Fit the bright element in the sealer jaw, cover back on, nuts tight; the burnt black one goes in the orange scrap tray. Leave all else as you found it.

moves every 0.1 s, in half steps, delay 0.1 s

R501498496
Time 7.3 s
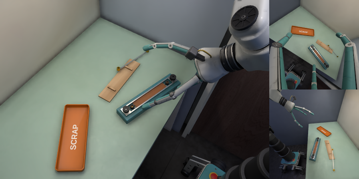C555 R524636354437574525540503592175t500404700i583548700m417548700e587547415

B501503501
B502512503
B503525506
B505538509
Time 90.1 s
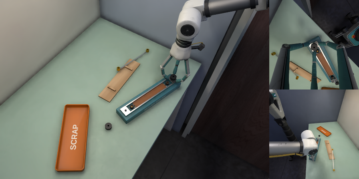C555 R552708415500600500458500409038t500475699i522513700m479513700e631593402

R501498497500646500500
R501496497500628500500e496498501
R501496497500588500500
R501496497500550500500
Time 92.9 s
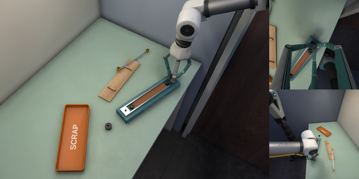C555 R552708415500600500578500437022t500483699i515509699m486509700e630594402

R501496496500350500500
R501496496500350500500t500512496i486489494m515489494
R501496496500350500500
R499496496500350500500t500514496i483488493m517488493
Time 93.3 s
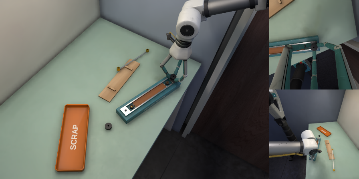C555 R553708415501600500599499512022t500483699i515509699m486509700e630593402

R499496496500350500500t500516495i481487492m519487492
R499496496500350500500i480487491m520485491
R501496496498350501500e498498501
R501496496498352501500
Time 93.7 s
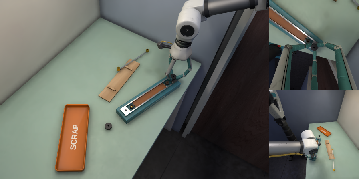C555 R552708415501600501560499580021t500483699i515509699m487509700e630593402

R501494496500362500500
R501494496500380500500
R501490496500418500500
R501490496500454500500
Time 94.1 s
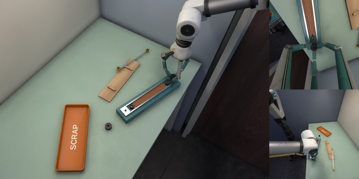C555 R552708415500600500492500600021t500483699i514508699m486509700e630593402

Rt500514496i484488494m516486493
Rt500512496i486490494m514487493
Rt500514495i484488493m516486492
Rt500516494i482487492m519486491
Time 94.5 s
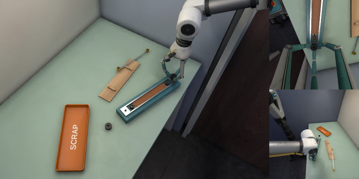C555 R552707415500600500479500598021t500483699i515509699m486509700e631593402

Ri481487492m520485491
hold
R500494494t500512497i486489494m514488494
R492486482500498500500t500514496i484488493m516486493
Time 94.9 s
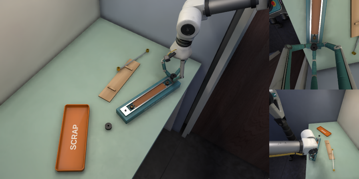C555 R552707415500600500479500598021t500483699i514509699m486509700e631593402

R483478463t500516495i482487492m518485492
R464480430500494500500m520485491
R450486401500490500500t500514496i485489494m516487493e458500512
R438496377500488500500t500512496i488490495m513489494e438502517
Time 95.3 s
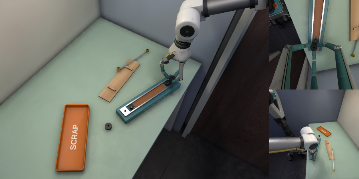C555 R549705409500600500477500597021t500482699i514508699m486508699e630593402

R432498367500486500500e426502519
R429500359500486500500e409506518
R429500357498486501500i488491495m513490495e399510515
R429502357498486501500e390510512
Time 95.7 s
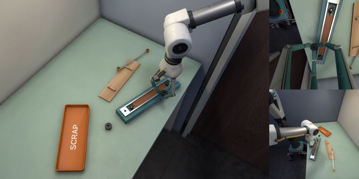C555 R539705388500600501470499595022t500481699i515507699m486508699e619593405

R429506359498488501500
R435518368500488500500
R441536381500490500500
R461556414500492500500
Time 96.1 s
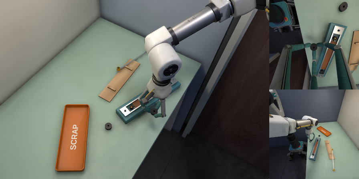C555 R528707367500600500463500593022t500482699i515507699m486508699e600595406

R477568451
R493564479m512489495
R499550492
R501528497
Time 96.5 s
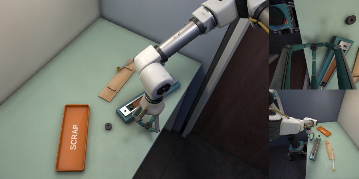C555 R524717359501600500461500592022t500482699i515507699m486508699e587601405

hold
hold
R501500497
hold
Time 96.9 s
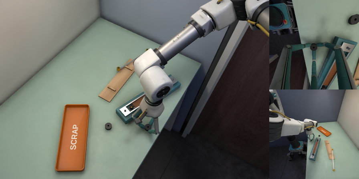C555 R524719359500600500461500592022t500481699i515507699m486508699e586603404

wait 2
Rt500511497i490493496m510491496
R501498497500498500500t500504499i497498499m503497499
Rt500499500i501500500m499500500
Rt500499500i501500500m499501500
Rt500498500i501501500m498501500
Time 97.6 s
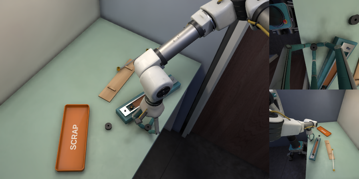C555 R524719359500600500460500592024t500480699i516508699m485508700e586603404

R499494498t500498500i502501500m498501500
R499472498t500494500i505503500m494503500
R499444498500502500500t500489500i510506500m489506500
R500410500500508500500t500485500i513508500m486508500e528456509
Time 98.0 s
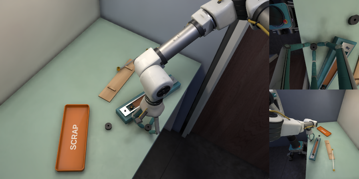C555 R524718359500600500460500592034t500475699i520511699m480511700e587602404

R501388504500520500500i511507500m489507500
R504406518500554500500
R506438532500590500500i503502500
R509472546500620500500
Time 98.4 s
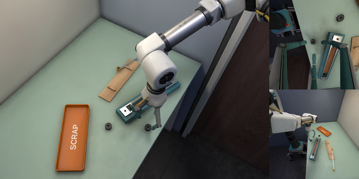C555 R524703361500600500475500597062t500462699i532518699m468519700e591596406

R509488552502634499500e543498502
R510496554502640499500m499500500e540500501
R508496554502642499500e536498501
R508498554500642500500
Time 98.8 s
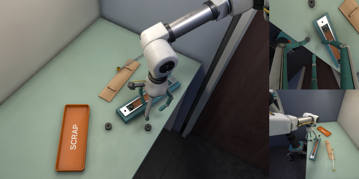C555 R525701369500600500545500590063t500462699i533519699m467519700e598595406

R510498554500642500500
R510498554500642500500
R510498554502642499500
R508498554502642499500e529500499
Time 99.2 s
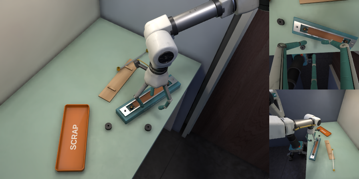C555 R527701378500600500594500533063t500462699i533519699m467519700e604595406

R510498554502640499500e529498499
R509498552503636501500e525498498
R508498548501628502500e527502497
R507498540500608500500e518500498
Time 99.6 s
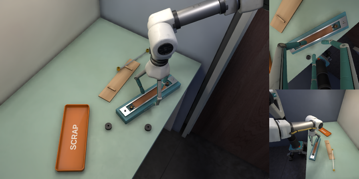C555 R528701387500600500592500460063t500462699i533519699m467519700e608595406

R506498530500584500500
R504498518502554499500
hold
hold
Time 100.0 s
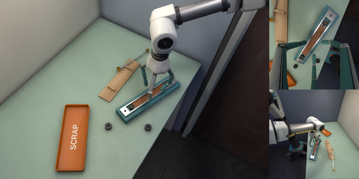C555 R528701392500600500566500425063t500462699i533519699m467519700e610595406

hold
hold
hold
R498524494500500500500
R497548492500502500500
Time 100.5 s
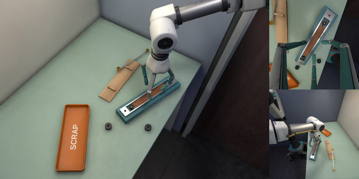C555 R528701392500600500563500423063t500462699i533519699m467519700e610595406

R499562492
R498556494
R501538496
hold
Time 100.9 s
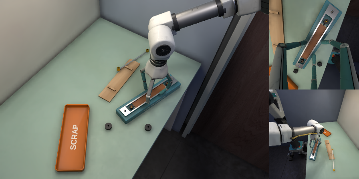C555 R528709391501600500563500422063t500462699i533519699m467519700e607598406

hold
hold
hold
hold
hold
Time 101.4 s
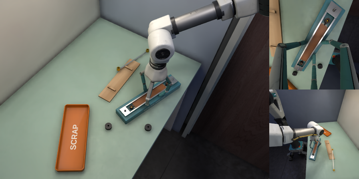C555 R528712391500600500563500422063t500462699i533519699m467519700e606599406

R499498498
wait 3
Rt500513501i488494501m510495500
Rt500508503i491495503m510495502
Rt500508502i491495502m510495502
Rt500509502i492493502m508493502
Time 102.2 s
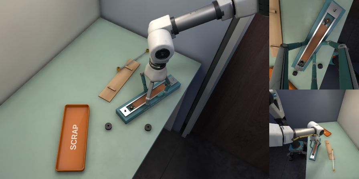C555 R528712391500600500563500422052t500468701i527517701m473517701e606599406

Rt500512501i490491501m509491501
Rt500512500i491490500m509490500
hold
Rt500512498
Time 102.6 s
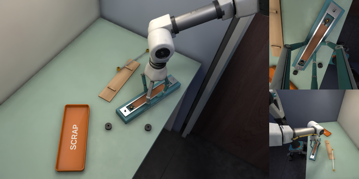C555 R528711391500600500563500422049t500468705i526516704m474516704e606599406

Rm508491498
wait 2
R502496499
R502488499
R501476497
R501464497
